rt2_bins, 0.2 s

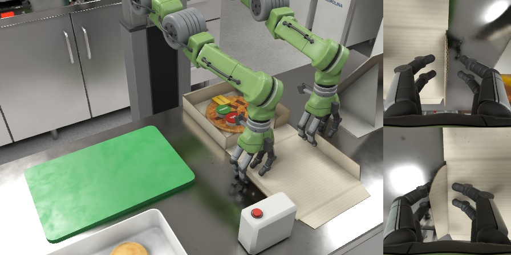R 713 -116 16, 5 -5 -100, -3 100 -5, 35, tips 19 -34 146, 18 17 143, -18 18 143, -18 -31 146. L 710 123 41, 7 4 -100, -4 100 4, 48, tips 18 32 147, 18 -32 146, -18 -31 146, -18 31 146. Base. Camera 1278 -630 780, -67 39 -63, 50 87 0

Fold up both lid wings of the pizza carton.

0 128 128 128 128 128 128 142 128 129 127 128 129 127 128 128 128 128 128 128 128 128 115 130 130 128 158 128 128 128 128 128 128 128 128 128 128 128 128 128 128 128
